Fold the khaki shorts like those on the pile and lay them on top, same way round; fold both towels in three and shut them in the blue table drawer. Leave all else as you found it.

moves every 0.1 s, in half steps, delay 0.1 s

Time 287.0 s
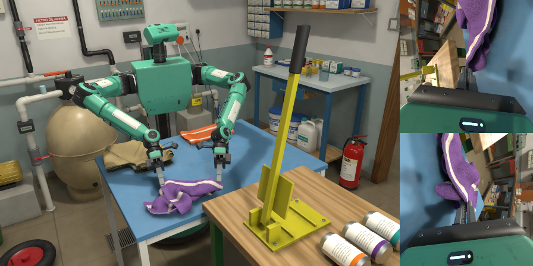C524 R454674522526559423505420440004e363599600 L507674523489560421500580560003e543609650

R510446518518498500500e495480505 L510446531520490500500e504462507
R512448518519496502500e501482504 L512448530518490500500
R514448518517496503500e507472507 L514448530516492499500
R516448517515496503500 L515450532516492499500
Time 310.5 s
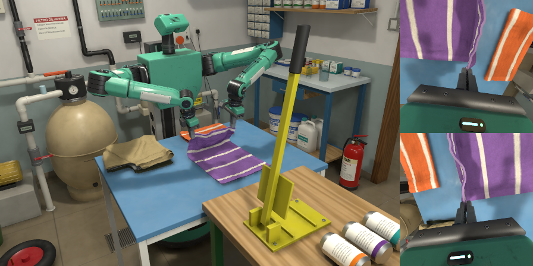C524 R482662602506596526547521414004e388583582 L531662629490598518453479586003e591579691

R514528469521500512500 L516528470521500512500
R512528469523500512500 L517528472523500512500
R512528469523500512500 L514530471523500512500
R512528469523500512500e553536497 L512530471523500512500
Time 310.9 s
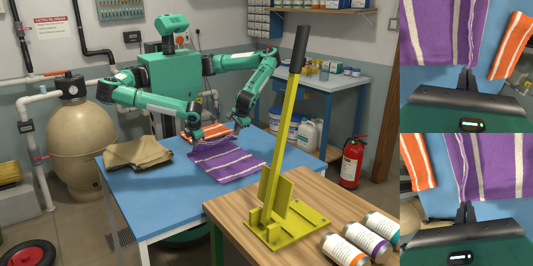C524 R486669594496590544544541420004e398594580 L535669621480591536456459580003e586589681

R512530471521500512500 L513530473523500512500
R512530471521500512500 L515530472520500510500
R512530469521500512500 L514532471520500510500
R512532469521500512500 L514532471523500512500e453552448
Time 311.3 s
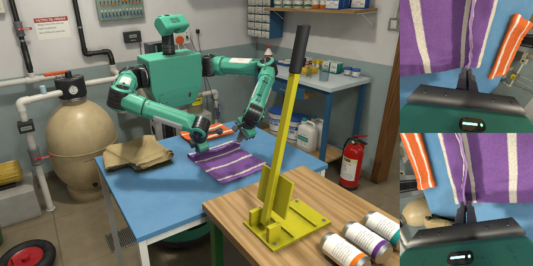C524 R489676587488581558539557428004e409602580 L538676614472582550461443572003e580600671

R512532469518500511500e542532506 L515530472520500510500e448552447
R514528471516500509500e566552515 L515528472516500509500e446550454
R514520477514498507500e565550517 L512522477512500508500
R509516486509500506500 L507514484509500504500
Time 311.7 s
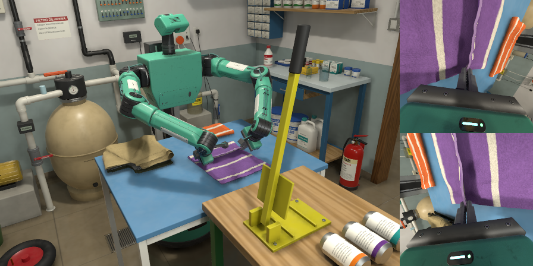C524 R492683581483571568535569437004e422611583 L542683608466572560466431564003e570609662

R503506493 L503506495
R500500502500500500500
L499498504500500500500
hold
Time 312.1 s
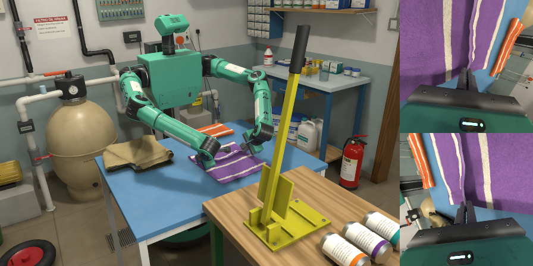C524 R493683580482570569534570438004e424613584 L542684607466571561466430562003e568611661

L500498502
hold
R498498502500500500503 L498498502500500500510
L498498502500500500505
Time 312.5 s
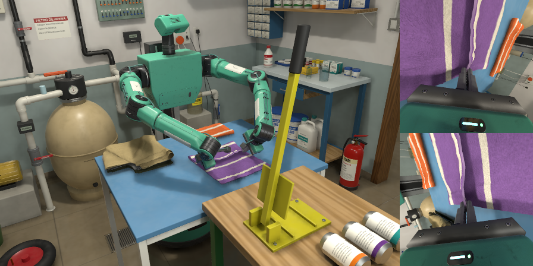C524 R493683579482570569534570437004e424613584 L542684607465571562466429562005e568611661

R498498502500500500508
L500498502500500500505
hold
hold
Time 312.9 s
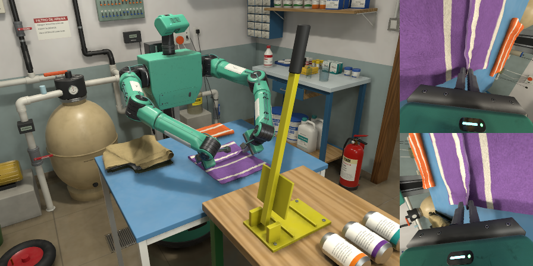C524 R493683579482570569534570438013e424613584 L542684606465571562466429562012e568611661

R498496500500500500508 L498496502500500500508
R500496500
R506490489498500498503 L506488491498500498504
R516478470493500495500 L518478470493500495500
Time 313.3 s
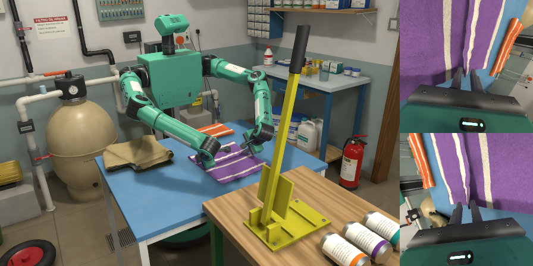C524 R493683579482570569534570438024e424613584 L542683606465571562466429562024e568611660

R522470459484498493504 L523470461486500493504
R521472463476496493500 L519472465477500488500
R518474470470496494505 L517472474472500485504
R518470470468496494500 L518472476472500485500
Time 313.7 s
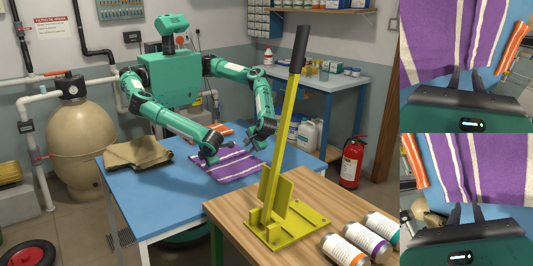C524 R497678571485579559538560430033e428609585 L547678598470580552462440570032e567608659

R520470467470494492503 L521472473474500485504e507462505
R521476465470496492500 L520476469474500485500e503460505
R523480465470496492503 L520478469472500485500
R523480465470498492500 L522480469472500485500
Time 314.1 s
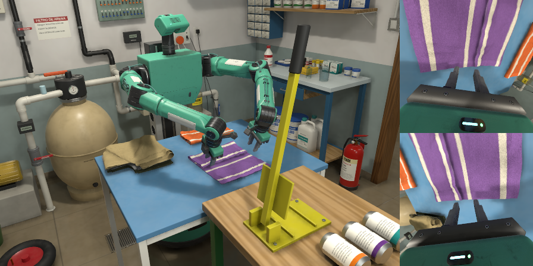C524 R502673563488591539544540420039e428601585 L551673592480591536456459580036e570598662

R525480464468498492503 L524480469472500485505
R525484464468498492500 L522484469472500485500
R523490463470498492500 L523490471472500485503
R525498460469498490500 L524498469472500485500
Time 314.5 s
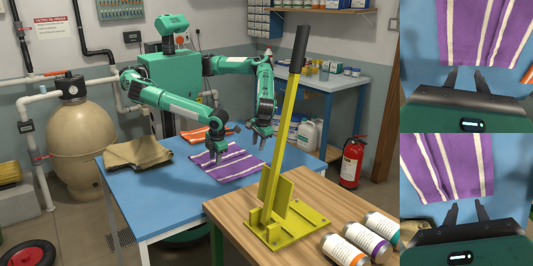C524 R509669554494599515547516413042e429593586 L557670584492599514452484586044e574591667

R521508465473498489503e509494504 L523506473477500486500
R516518476482500491500e513504503 L514516481482500489500
R507516486489502494500 L506516491489500494500
R501508496
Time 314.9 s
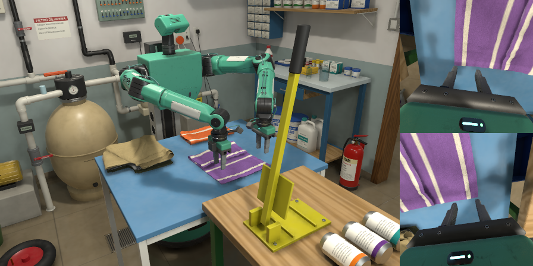C524 R513672548500600500548500412045e430592586 L561672579499600500452499588044e576591668

L498500502
hold
hold
hold
R498510502 L500510500e489506488
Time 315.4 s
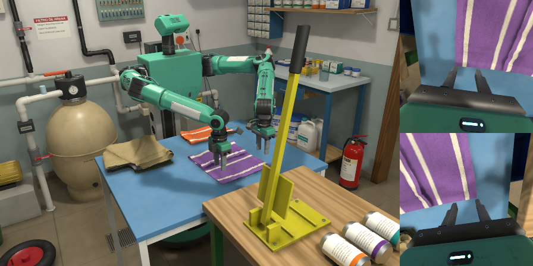C524 R512673548500600500548500412045e430592586 L561673579499600500452500587044e576591669

R498524502 L502524498
R498538502 L501538496
R498548502 L501548496
R500550502 L502550498
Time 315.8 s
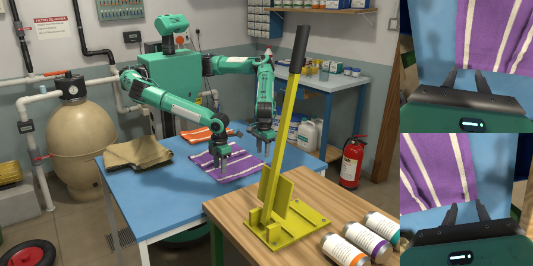C524 R512677548500600500548500412045e430595586 L561678579499600500451500587044e575594667

R498548502 L500546500
R499530504 L498530502
R499512504 L498512502
R498508502 L496508503
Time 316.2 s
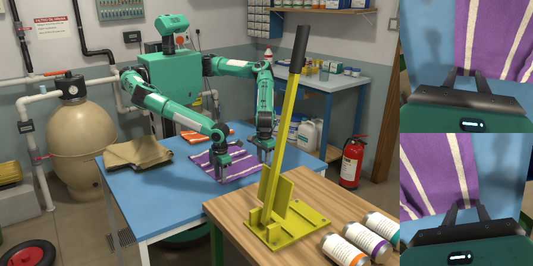C524 R513688548500600500548500412045e432601586 L561688578499600500451500587044e574600666

R498512502 L498512502
R498508500
hold
hold
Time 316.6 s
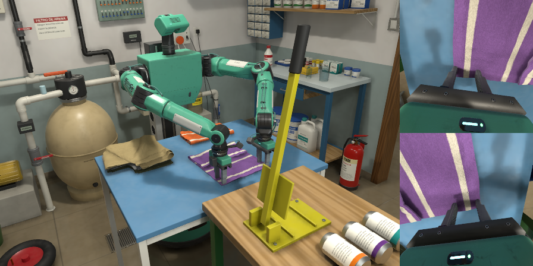C524 R513689548500600500548500412045e432602586 L561689578499600500451500587044e574601665

R498504500500500500497 L498504500
R498504500500500500504 L498504500500500500495
hold
hold
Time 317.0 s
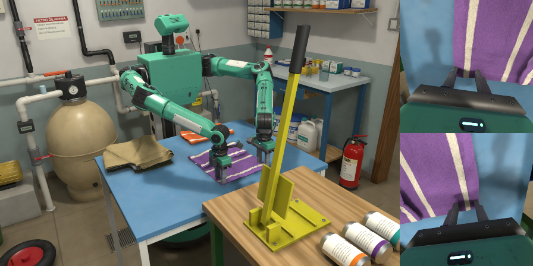C524 R513689548500600500548500412039e432603586 L561689578499600500452500587039e574601665

R498502502
R498502502500500500493 L498504502500500498493
hold
hold
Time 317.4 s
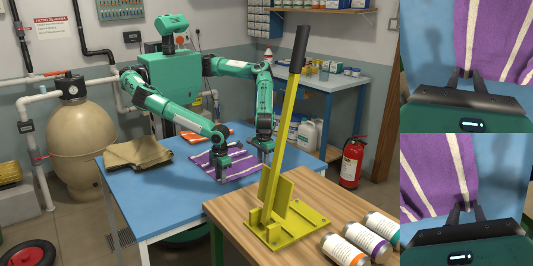C524 R513689548500600500548500412032e432603586 L561689578500600500452500587033e574601665

hold
R498502500500500500494 L500504502500500500494
Le493502493
hold
hold
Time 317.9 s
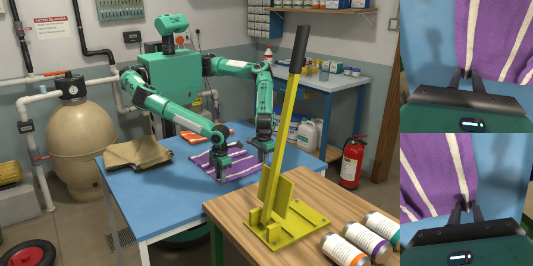C524 R513689548500600500548500412026e433602586 L561689578500600500452500587027e573601665

hold
R498504502500500500494 L498504502500500500493
hold
hold
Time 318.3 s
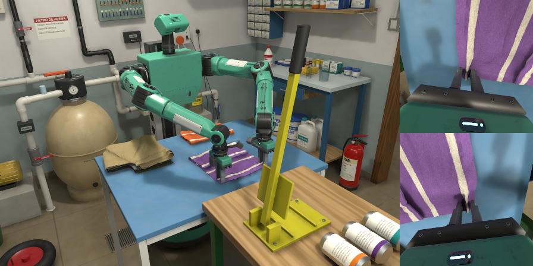C524 R513689548500600500548500412020e433602586 L561689578500600500452500588020e573600665

hold
R498502502500500500493 L500504502500500500494
hold
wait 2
R498504502500500500495 L500504502500500500494
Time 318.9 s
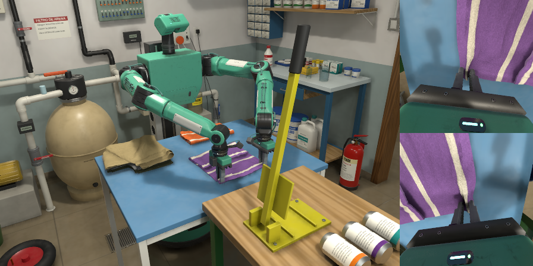C524 R513689548500600500548500412014e433602586 L561689578499600500452500588014e573600665

hold
hold
hold
R496502503500500500496 L501504504500500500497
hold
